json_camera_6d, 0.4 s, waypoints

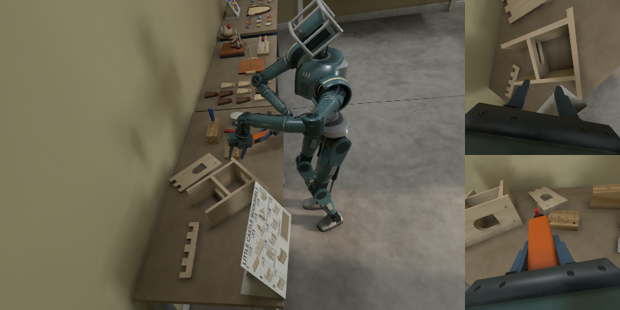R 166 -106 1940, -75 64 16, -36 -60 72, 42. L 18 5 1560, -19 77 61, 97 6 24, 50. Base. Camera 1386, -17 -71 -68
{"right": {"position": [0.166, -0.106, 1.940], "rotation": [-0.553, -0.481, -0.681, -0.361, -0.598, 0.715], "gripper": 0.042}, "left": {"position": [0.018, 0.005, 1.560], "rotation": [-0.146, -0.634, 0.760, 0.970, 0.060, 0.236], "gripper": 0.050}, "base": [0.000, 0.000, 0.000]}

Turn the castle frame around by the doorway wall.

{"right": {"position": [0.166, -0.106, 1.940], "rotation": [-0.550, -0.483, -0.681, -0.361, -0.598, 0.716], "gripper": 0.032}, "left": {"position": [0.018, 0.005, 1.560], "rotation": [-0.146, -0.634, 0.760, 0.970, 0.060, 0.236], "gripper": 0.050}, "base": [0.038, 0.033, -0.202]}
